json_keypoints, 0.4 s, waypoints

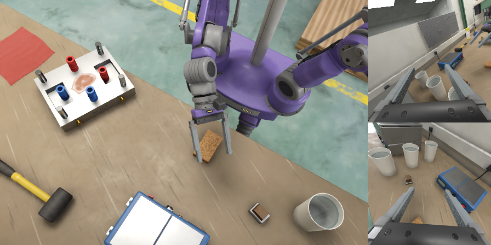R 389 62 217, 56 58 -59, 76 -65 9, 80. L 343 495 325, 79 -61 -7, -60 -73 -32, 80. Camera 696 113 1022, -39 -20 -90, -52 85 4
{"right": {"points": [321.5, -7.4, 287.6, 351.4, 94.1, 212.2, 427.1, 29.3, 221.3]}, "left": {"points": [248.5, 568.5, 333.2, 312.9, 458.2, 308.8, 372.9, 531.5, 340.7]}}

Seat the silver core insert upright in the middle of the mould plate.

{"right": {"points": [364.0, 100.3, 215.9, 353.4, 199.3, 132.3, 446.0, 161.7, 135.8]}, "left": {"points": [248.7, 568.7, 333.0, 313.0, 458.3, 308.7, 373.1, 531.6, 340.6]}}
